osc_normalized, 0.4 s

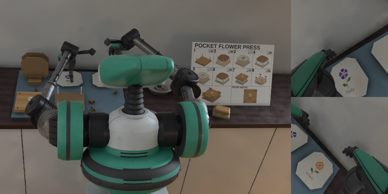R 740 -20 121, -1 0 -100, 97 25 -1, 96, tips 15 -28 114, 21 121 115, 4 122 115, -13 123 112, -29 119 90. L 744 197 54, 0 1 -100, -100 -10 0, 96, tips 15 29 114, 21 -122 114, 4 -122 115, -12 -123 112, -28 -117 92. Base. Camera -918 218 1184, 78 -19 -60, -15 -98 12

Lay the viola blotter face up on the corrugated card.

[0.000, 0.000, 0.000, 0.000, 0.000, 0.000, -1.00, 0.000, 0.000, 0.000, 0.000, 0.000, 0.000, 0.000, 0.000, 0.000, 0.000, 0.000, 0.000, 0.000, 0.000, 0.000, 0.000, -0.001, -0.167, -0.015, 0.012, 0.013, -1.00, 0.000, 0.000, 0.000, 0.000, 0.000, 0.000, 0.000, 0.000, 0.000, 0.000, 0.000, 0.000, 0.000, 0.000, 0.000, 0.000, 0.000, 0.000]
